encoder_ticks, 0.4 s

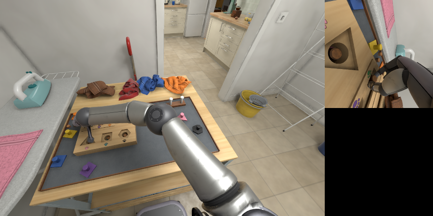R joints 100 -15 66 59 -101 -33 5, 555 276 903, 48 -9 -87, 24 97 3, 6, tips 13 25 104, 13 51 105, 6 37 57, -8 35 51. Torso joints 728. Base. Head -12 47. Camera 129 -17 1401, 67 -15 -73, -21 -98 0
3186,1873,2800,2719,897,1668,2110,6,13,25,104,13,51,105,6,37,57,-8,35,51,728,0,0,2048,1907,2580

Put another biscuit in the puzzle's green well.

3186,1875,2799,2721,897,1670,2109,0,13,29,103,14,47,104,6,37,58,-8,35,51,728,0,0,2048,1907,2580
